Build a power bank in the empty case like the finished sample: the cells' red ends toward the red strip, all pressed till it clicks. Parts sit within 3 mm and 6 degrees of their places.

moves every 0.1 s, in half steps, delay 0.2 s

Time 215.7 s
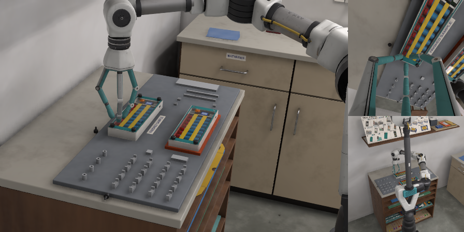C525 R471672605501600499594498467022t500483700i515509699m485509699e558592633

R459530512
R484526504
hold
hold
hold
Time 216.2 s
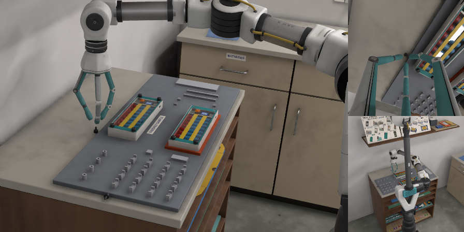C525 R458677610501600500596499472022t500483700i515509699m485509699e547599620

hold
R497510500
R491522503
R490532501
R493532501
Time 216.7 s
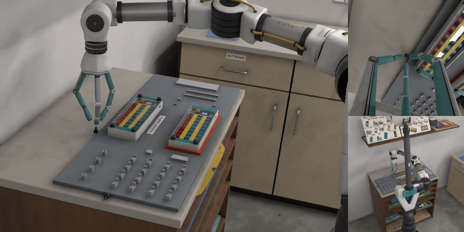C525 R457678610500600500596500472022t500483700i515509699m485509699e547600621

R499530499
R501526499
R501516496
R501506496
hold
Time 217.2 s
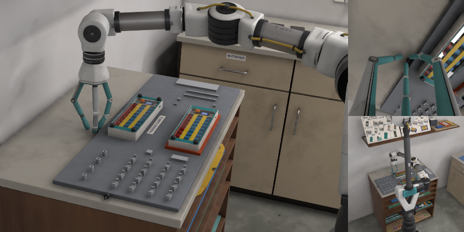C525 R456686610500600500596500472022t500483700i515509699m485509699e545604619

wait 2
Rt500505500i496498500m504498500
Rt500504499i495497499m505497499
Rt500506498i493496498m507496498
Rt500505499i493496498m507496498
R501486499t500504499m506497498
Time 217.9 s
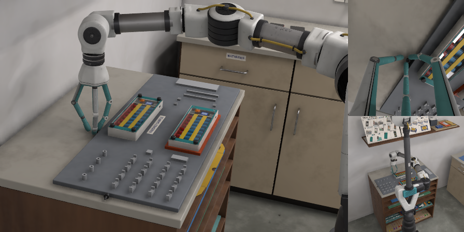C525 R456686610500600500596500472015t500486699i512507699m488507699e545605619

R501466499
R506442494501500507500t500496502i500502501m500502501
R513424485504500516500i500503501e530446540
R523430475508502528500m501502501e554434567
R530452465512502538500i499502500m501501500e568436576
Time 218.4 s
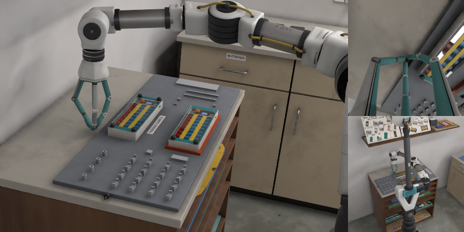C525 R455682610499600500596501472010t500490698i512504699m489505699e546602619

R535478455513502548500i498501500
R538490450516502554500m502500500
R545496440519502563500
R551502432521502571500i498499499m502500499
R554512426523502575500
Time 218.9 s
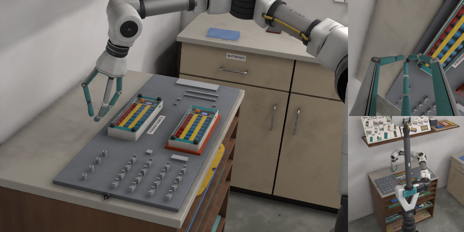C525 R459672604470595510591532472015t500487700i512508700m488507700e560588635

R552518425523502575500m502500499
R544522427521502574500m503499499
R532532438516502563500i498499499
R521546455512502547500
R512548475507502527500i497499499m503499499
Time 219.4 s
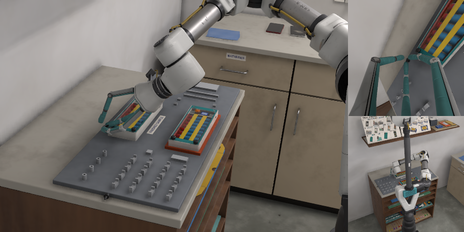C525 R467673591426562526559578481014t500487700i512507700m488507700e563582635

R506544489e476546487
R503526497501500504500e489522491
R501512499e496510496
hold
Rm504499499
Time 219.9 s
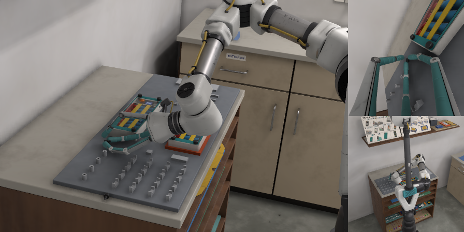C525 R469682585415543529541590485014t500487700i512506699m488507700e555594630

hold
Ri496499500
Rt500495500i501502500m499502500
Rm498502500
Ri502503499m498503499
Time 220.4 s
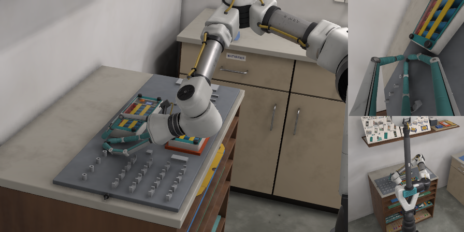C525 R469682585415543529541590486013t500487700i512506700m489506699e554595630

Ri502502500m498502500
Ri503502500m498501500
Rm498501501
R501490499m498501501
R501476499499500496500i502502501m498501501
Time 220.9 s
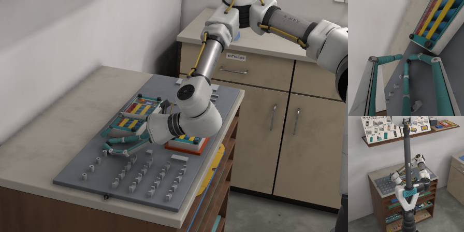C525 R469682585415543529541590486020t500482700i513508699m487508699e555594630

R500468500495500483500i501501501
R497468500489500463500i500499501
R494472500483500442500i499499500e535432516
R492476500477500427500
R489476497472500419500
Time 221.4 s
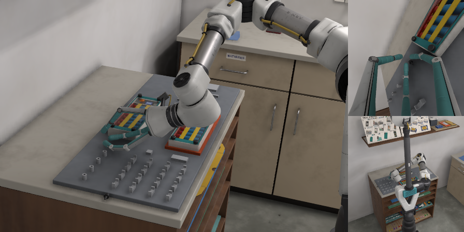C525 R469679586419552528549586483023t500482700i516510700m485509700e557589632

R486478497469500416500m500499500
R484482498469500416500
R486486497470500417500
R490492496473498429500
R494496494478498449500
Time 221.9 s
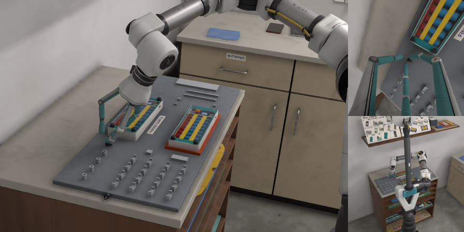C525 R469677586463592515587540470023t500482700i515509700m484509700e559583632

R499500496486498469500
hold
hold
hold
hold
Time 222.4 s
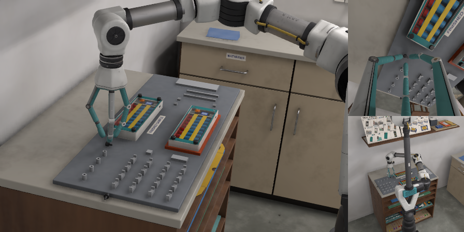C525 R470678585500600500595500468022t500482700i515509700m484508700e550592623

R490508504500502500500
R481520507
R483530505500502500500
R490530501501502501500
R499520499
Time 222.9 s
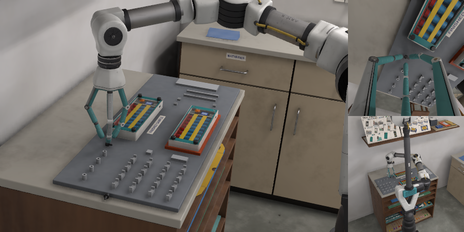C525 R468679586500600500594500467022t500482700i515509700m484508700e549594623

hold
hold
R501498499
Rm500501500
Rt500504500i497498500m503499500
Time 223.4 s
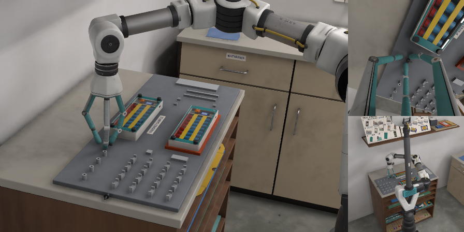C525 R467683586500600500594500466022t500482700i515509700m485508700e548596622

Rt500504499i496498499m504498499
Rt500506498i493495497m509495497
Rt500506498i493496497m508496497
Ri494497498
hold
R503494497
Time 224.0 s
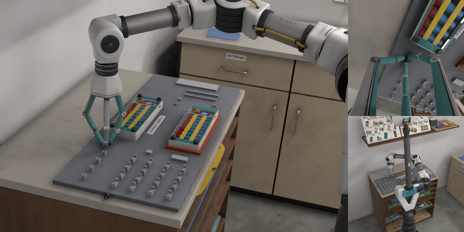C525 R467683586500600500594500466010t500490698i511505698m489505698e548596622

R503480497
R501464496501500501500
R503452492505502511500
R507452485511506526500
R515464475520510550500
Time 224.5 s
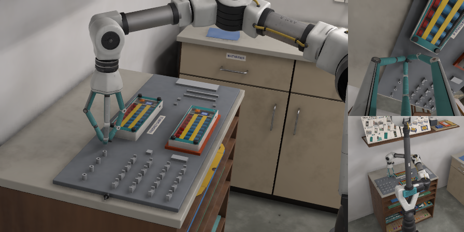C525 R467680586499600501594501466009t500491698i511504698m489505698e548595622

R520480464529514567500
R523494452534516578500
R524504447538518583500
R521510447541518583500
R516512448542516581500
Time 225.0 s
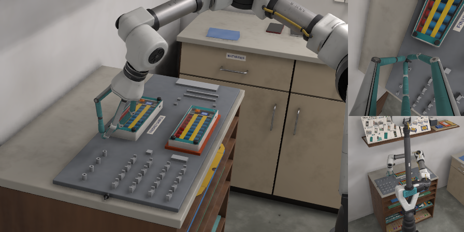C525 R467674581459588521580547463009t500491698i511504698m489505698e556580626

R511510454541516577500e422516353
R506510458537514570500e423548354
R505514470527510551500e440554386
R505518482518506530500
R504510493508504514500
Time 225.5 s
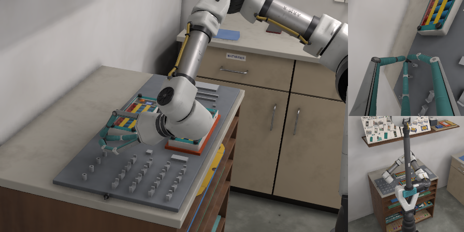C525 R468674573424543549536590478009t500491698i511504698m489505698e543576599

R504506496
hold
hold
hold
R503504497
R503510497
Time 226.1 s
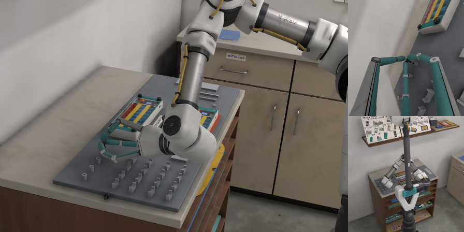C525 R468676572421533553527595482009t500491698i511504698m489505698e538583590

R503512497
R503510497
R504506496
R506504494
R506502494
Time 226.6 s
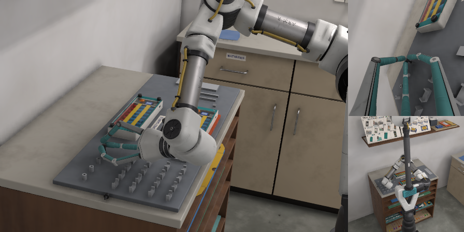C525 R468678572422533553527594482009t500491698i511504698m489505698e537584589

R506502494
hold
hold
hold
hold
